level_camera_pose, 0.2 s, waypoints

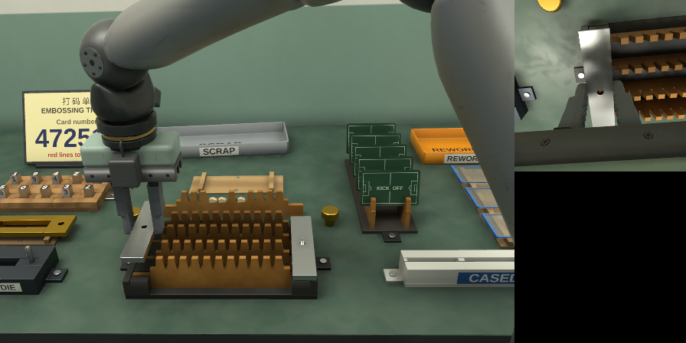R -161 370 567, 0 100 0, 100 0 -4, 28. Camera 1239, -1 47 88, 100 3 0
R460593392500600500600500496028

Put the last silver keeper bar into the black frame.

R460597391500600500600500496001
